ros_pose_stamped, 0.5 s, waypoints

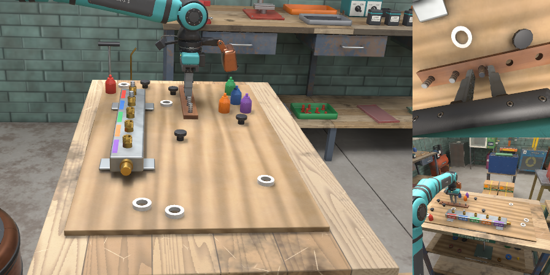R 810 136 51, 0 0 -100, -7 100 0, 26. Camera 788 -1309 525, 5 92 -40, 100 -4 5
pose: {position: {x: 0.8100, y: 0.1358, z: 0.0511}, orientation: {x: 0.034, y: -0.999, z: -0.001, w: 0.002}}
gripper: {position: 0.0259}

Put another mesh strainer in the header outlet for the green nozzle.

pose: {position: {x: 0.8099, y: 0.1359, z: 0.0535}, orientation: {x: 0.034, y: -0.999, z: -0.001, w: -0.001}}
gripper: {position: 0.0089}
